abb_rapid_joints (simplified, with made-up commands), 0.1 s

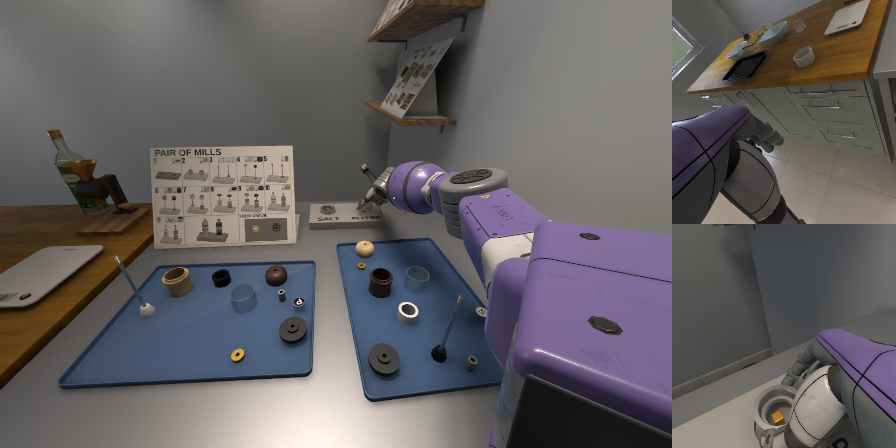R joints 105 72 -101 43 65 -29 103, 544 -755 960, 64 -3 -76, -5 -100 0, 32, tips 16 14 124, 16 77 125, 6 45 63, -10 43 56. L joints 13 66 65 113 81 -108 1, 328 498 1136, 0 0 -100, -100 0 0, 96, tips 15 12 123, 21 -106 124, 4 -106 125, -13 -107 122. Torso joints 437. Base. Head -52 31. Camera 140 -71 1344, 53 -67 -51, -78 -62 0
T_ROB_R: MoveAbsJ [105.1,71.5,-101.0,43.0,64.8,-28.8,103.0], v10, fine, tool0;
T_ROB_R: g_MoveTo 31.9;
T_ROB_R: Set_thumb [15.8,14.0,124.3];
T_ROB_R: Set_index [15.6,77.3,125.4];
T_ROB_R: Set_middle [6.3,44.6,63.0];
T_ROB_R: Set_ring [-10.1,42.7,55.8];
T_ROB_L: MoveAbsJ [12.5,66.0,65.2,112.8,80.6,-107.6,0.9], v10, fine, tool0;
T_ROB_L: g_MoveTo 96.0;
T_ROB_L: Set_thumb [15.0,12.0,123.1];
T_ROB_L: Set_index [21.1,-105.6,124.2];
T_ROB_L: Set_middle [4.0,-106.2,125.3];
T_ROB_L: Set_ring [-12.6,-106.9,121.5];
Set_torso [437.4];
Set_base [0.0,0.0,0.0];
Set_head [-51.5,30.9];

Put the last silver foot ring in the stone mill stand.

T_ROB_R: MoveAbsJ [104.2,70.6,-100.9,41.9,65.0,-28.2,103.3], v50, fine, tool0;
T_ROB_R: g_MoveTo 16.8;
T_ROB_R: Set_thumb [16.6,28.0,122.3];
T_ROB_R: Set_index [16.9,62.5,123.1];
T_ROB_R: Set_middle [6.3,44.8,63.5];
